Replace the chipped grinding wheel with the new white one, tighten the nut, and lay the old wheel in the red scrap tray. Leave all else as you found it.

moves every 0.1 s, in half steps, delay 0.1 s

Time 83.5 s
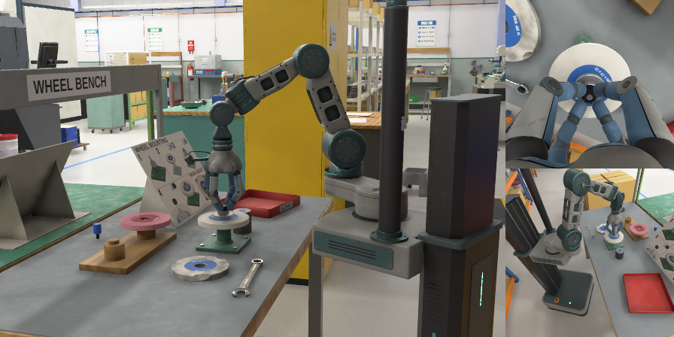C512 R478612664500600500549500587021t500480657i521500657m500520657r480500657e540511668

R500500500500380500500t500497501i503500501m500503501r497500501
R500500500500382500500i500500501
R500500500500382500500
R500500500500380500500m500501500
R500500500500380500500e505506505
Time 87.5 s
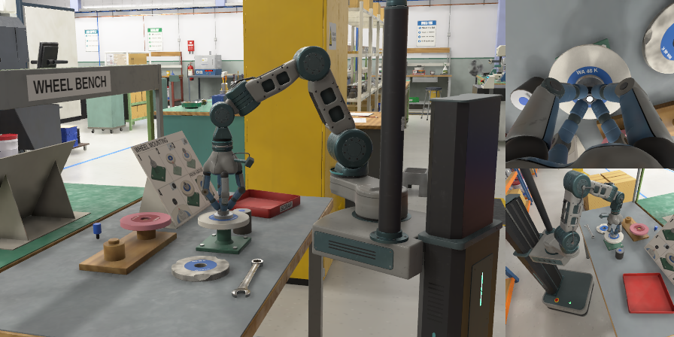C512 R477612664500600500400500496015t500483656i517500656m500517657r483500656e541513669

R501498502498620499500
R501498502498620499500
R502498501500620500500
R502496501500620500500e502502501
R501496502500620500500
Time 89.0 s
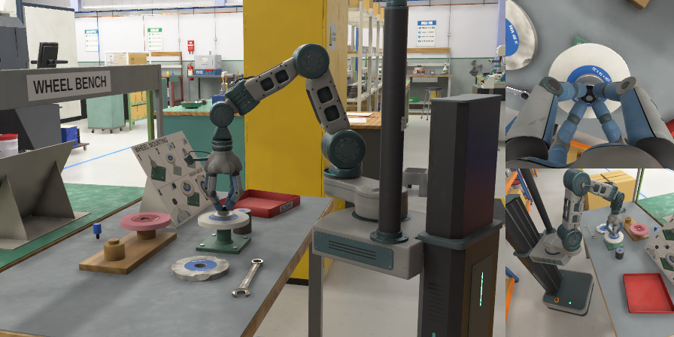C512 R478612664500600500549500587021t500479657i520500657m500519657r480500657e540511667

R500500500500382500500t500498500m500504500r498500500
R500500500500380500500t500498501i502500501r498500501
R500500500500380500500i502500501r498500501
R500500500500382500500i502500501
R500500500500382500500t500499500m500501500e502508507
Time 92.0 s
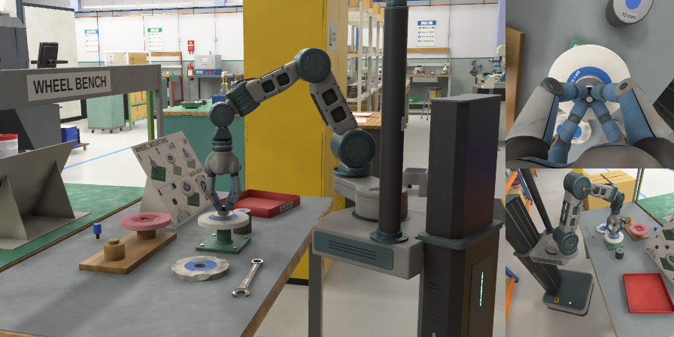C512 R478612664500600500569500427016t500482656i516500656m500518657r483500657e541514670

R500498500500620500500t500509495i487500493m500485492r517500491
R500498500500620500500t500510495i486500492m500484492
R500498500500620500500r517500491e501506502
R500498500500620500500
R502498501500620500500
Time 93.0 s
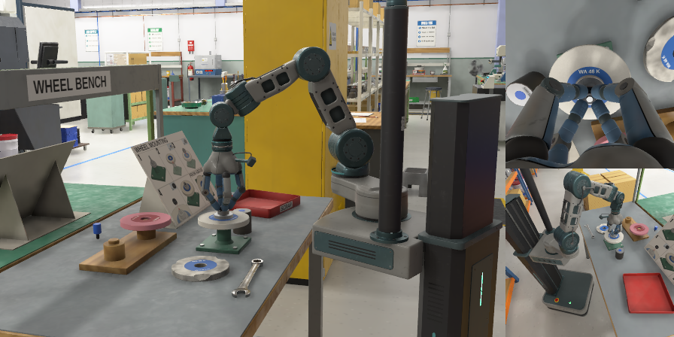C512 R477612663500600500401500485015t500483656i516500656m500517657r483500657e541513669

R501498502500620500500
R501498502500620500500
R502496501500620500500
R502496501500620500500
R502498501500620500500
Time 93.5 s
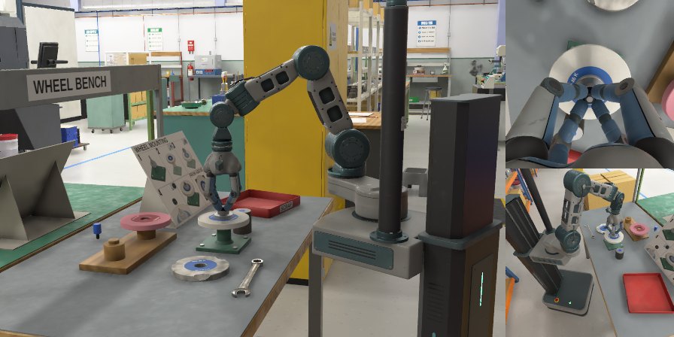C512 R477612663500600500441500581015t500483656i516500656m500517657r483500657e540512668

R502496501500620500500
R502496501500618500500
R502496501500618500500e503502503
R502496501500620500500
R502496501499612502500t500507497i489500495m500488494r513500494
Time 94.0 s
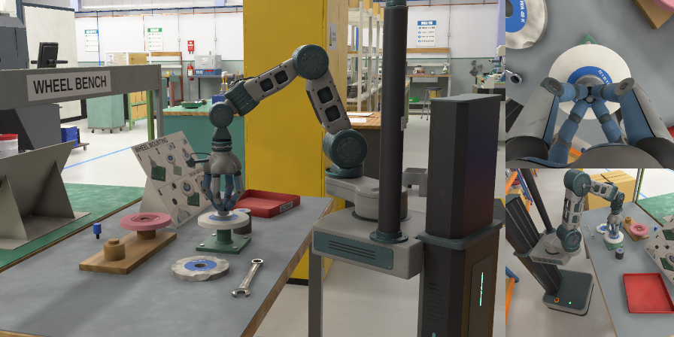C512 R477612664500600500543500590015t500483656i516500656m500517657r483500657e540512668

R502498501500568500500t500502499i496500498m500496498r504500498
R502496501500522500500t500499500i501500500m500501500r499500500
R502494501500500500500t500497500i503500500m500503500r497500500
R500490500t500496500i505500500m500505500r495500500
R500484500t500486500i515500500m500514500r485500500
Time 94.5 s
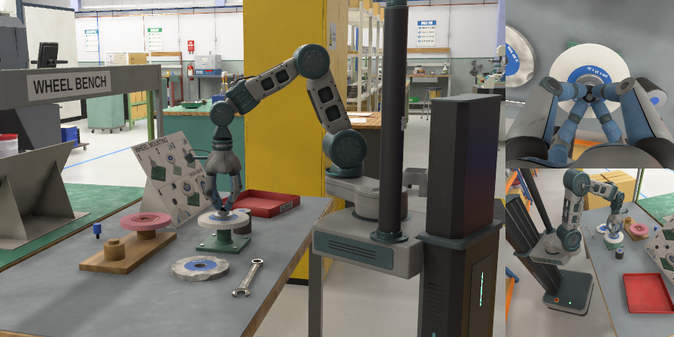C512 R478612664500600500575500566019t500481657i518500656m500519657r482500657e540511668

R500478500t500488501i513500501
R500484500i510500501
Ri505500501m500505501
hold
hold
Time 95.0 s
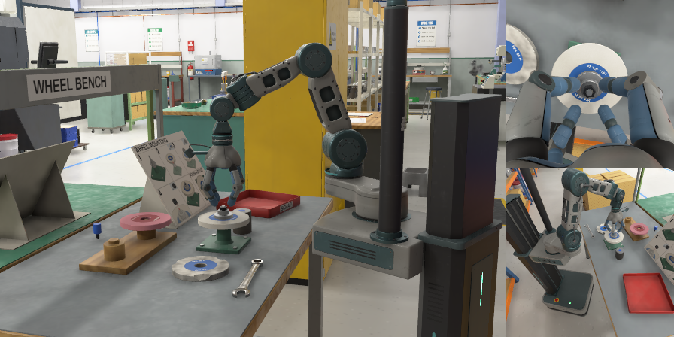C512 R478608664500600500575500566045t500468657i532500657m500532657r467500657e542511668

hold
R502484494500488500500
R505470489500470500500
R511470476500442500500
R513484466500418500500
R515496459500400500500
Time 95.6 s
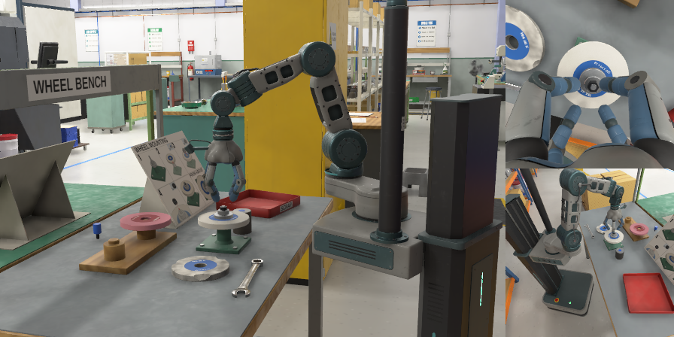C512 R479604661500600500559500581047t500468657i533500657m500533658r467500657e544510667

R518502457500394500500
R518504457501392498500
R518506455501390498500
R517506455500390500500
R518506455500390500500
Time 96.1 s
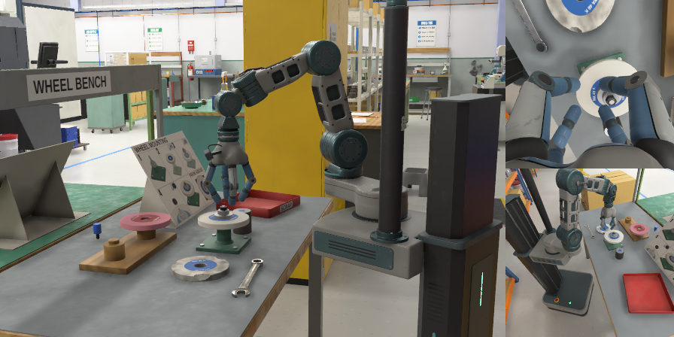C512 R483604650500600500468500595047t500468657i533500657m500533658r467500657e547509665

R518506457500390500500
R516506457500390500500
R518504455501392498500
R518504455501392498500
R517506455500390500500
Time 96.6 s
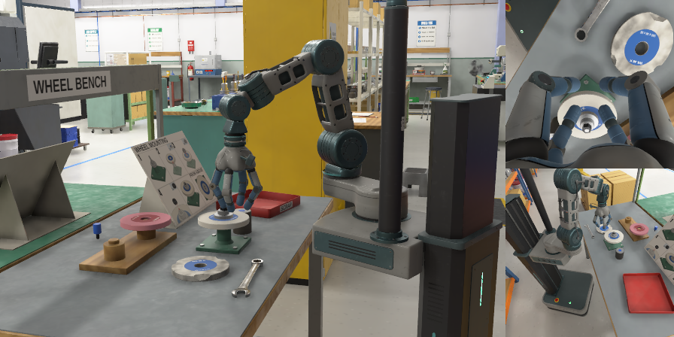C512 R488605638500600500403500524047t500468657i533500657m500533658r467500657e548508662

R518506457500390500500
R518506457500390500500
R518506455501390498500
R518506455501392498500
R518504455500392500500
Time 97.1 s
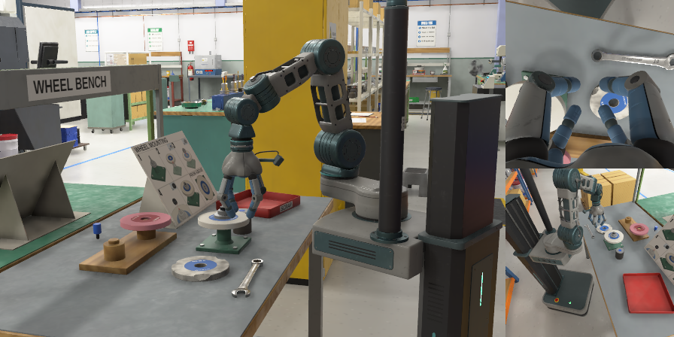C512 R492607627500600500427500431047t500468657i533500657m500533658r467500657e547508659

R518504457500390500500
R518506457500392500500
R515506459500398500500
R514504462500408500500
R512502472500428500500
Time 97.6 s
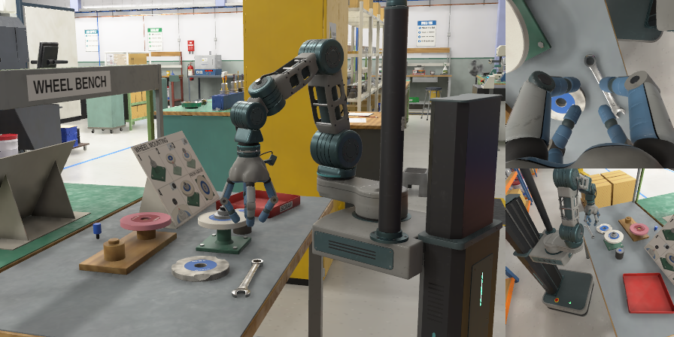C512 R497609615500600500516500401047t500468657i533500657m500533658r467500657e546508655

R507502481500452500500
R505502491500476500500
hold
hold
hold
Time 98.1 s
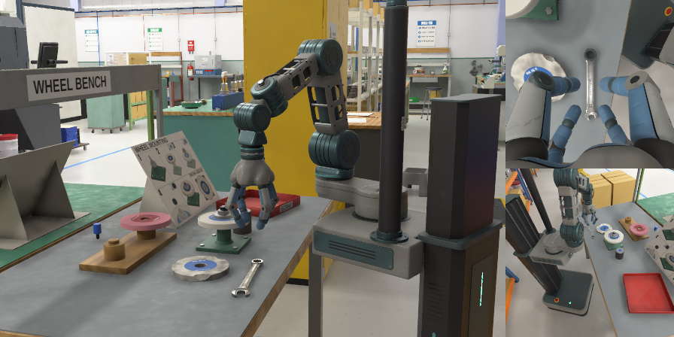C512 R498609611500600500553500415047t500468657i533500657m500533658r467500657e545508653

R497520489500500500500
R496544478500498500500e476516473
R495572465
R495586459500498500500
R495588465
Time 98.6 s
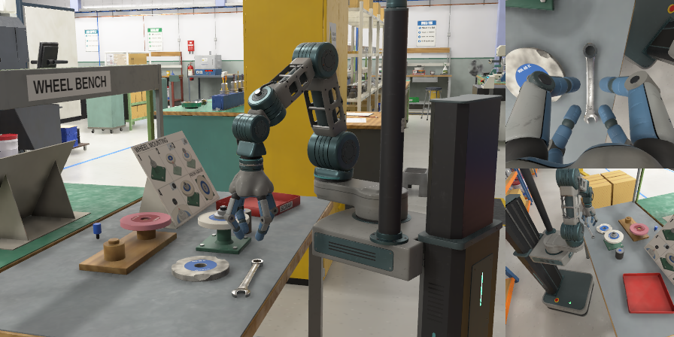C512 R498618607500600500553500415047t500468657i533500657m500533658r467500657e540511647

R496580476500498500500
R499566489
R499550496
R501536498498500501500
R500524500
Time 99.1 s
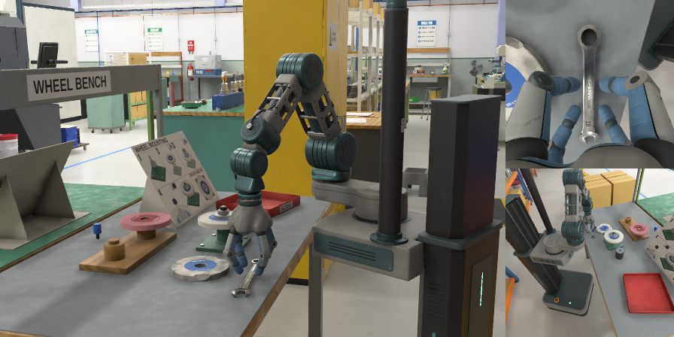C512 R497637601501600501555500416047t500468657i533500657m500533658r467500657e530518635

R499512502
R499506502
Rt500504500i496500500m500495500r504500500
hold
Rr504500500
Rt500510496i484500494m500483494r516500494
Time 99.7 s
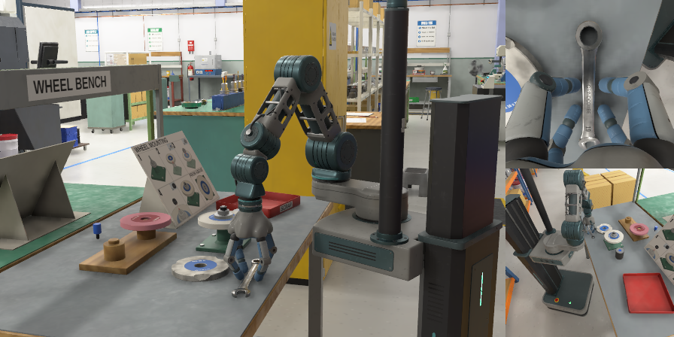C512 R497639601500600500555499416042t500470657i531500657m500531658r469500657e529519634

Rt500520490i469500484m500469484r530500484
Rt500521489i469500482m500469482r531500483
Rt500509496i484500492m500485492r515500492
Rt500502501i494500499m500494498r507500498
Rt500507497i486500493m500485492r515500492
Rt500510496i482500491m500482490r519500490
Rt500510495i481500489m500481489r520500489
